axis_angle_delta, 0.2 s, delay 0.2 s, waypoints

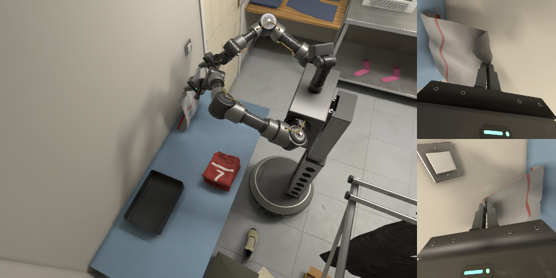R 747 -100 406, 81 2 -58, -58 -1 -81, 5. L 743 111 406, 81 1 -59, 59 1 81, 4. Base. Camera 97 987 1573, 27 -44 -85, -90 -43 -6

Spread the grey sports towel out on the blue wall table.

right position: -3.0 -0.2 -2.1; rotation: -0.13 0.99 -0.02 2.5; gripper: 0.7
left position: -3.0 -0.2 -2.1; rotation: 0.05 1.00 0.00 2.1; gripper: 0.0
base: 0.0 0.0 0.1
